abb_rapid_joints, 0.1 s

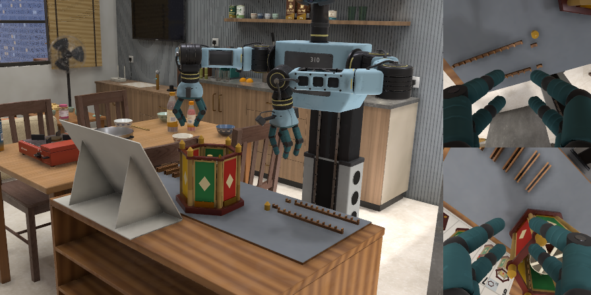R joints 90 49 -84 101 91 -102 -78, 470 -216 255, -6 -7 -100, -65 76 -2, 27, tips 18 -21 131, 19 21 131, -19 22 131, -19 -22 131. L joints 88 41 -90 109 95 -95 138, 407 133 208, -14 5 -99, -35 -94 0, 29, tips 19 23 131, 19 -22 131, -19 -22 131, -19 23 131. Torso joints 790. Base. Camera 1582 962 590, -71 -66 -25, -68 73 2
T_ROB_R: MoveAbsJ [90.2,48.6,-83.7,100.8,91.4,-101.5,-77.8], vmax, fine, tool0;
T_ROB_R: g_MoveTo 26.6;
T_ROB_R: Set_thumb [18.4,-21.5,130.6];
T_ROB_R: Set_index [18.6,21.3,130.9];
T_ROB_R: Set_middle [-18.6,22.2,131.2];
T_ROB_R: Set_ring [-18.6,-22.3,131.3];
T_ROB_L: MoveAbsJ [88.4,41.1,-90.1,109.4,94.8,-94.8,138.3], vmax, fine, tool0;
T_ROB_L: g_MoveTo 28.7;
T_ROB_L: Set_thumb [18.6,22.7,130.9];
T_ROB_L: Set_index [18.6,-22.1,131.4];
T_ROB_L: Set_middle [-18.6,-22.3,131.4];
T_ROB_L: Set_ring [-18.6,22.6,131.1];
Set_torso [789.5];
Set_base [0.0,0.0,0.0];

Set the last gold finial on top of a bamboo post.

T_ROB_R: MoveAbsJ [90.2,59.0,-84.2,104.5,89.5,-101.9,-78.4], vmax, fine, tool0;
T_ROB_R: g_MoveTo 28.2;
T_ROB_R: Set_thumb [18.4,-21.7,130.5];
T_ROB_R: Set_index [18.6,21.7,130.8];
T_ROB_R: Set_middle [-18.6,23.2,131.2];
T_ROB_R: Set_ring [-18.6,-23.3,131.2];
T_ROB_L: MoveAbsJ [82.2,31.8,-94.0,98.1,93.7,-93.4,136.5], vmax, fine, tool0;
T_ROB_L: g_MoveTo 28.4;
T_ROB_L: Set_thumb [18.6,22.8,130.9];
T_ROB_L: Set_index [18.6,-22.3,131.3];
T_ROB_L: Set_middle [-18.6,-22.4,131.4];
T_ROB_L: Set_ring [-18.6,22.7,131.1];
Set_base [-0.1,-0.1,0.0];
